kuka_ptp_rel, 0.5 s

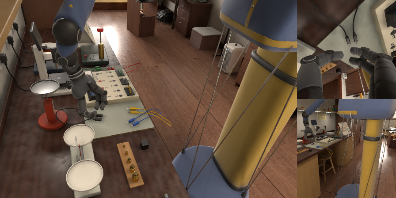R joints 89 7 -135 75 -47 31 -71, 728 11 832, -36 9 -93, -57 -81 14, 15, tips 0 -19 158, 15 18 160, -15 18 160. Torso joints 893. Base. Camera 733 730 1431, -24 -77 -59, -97 23 9

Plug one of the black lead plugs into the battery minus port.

PTP_REL {A1 -6.20, A2 1.07, A3 5.82, A4 -5.51, A5 -6.22, A6 -3.87, A7 -5.02}
GRIP(15.2)
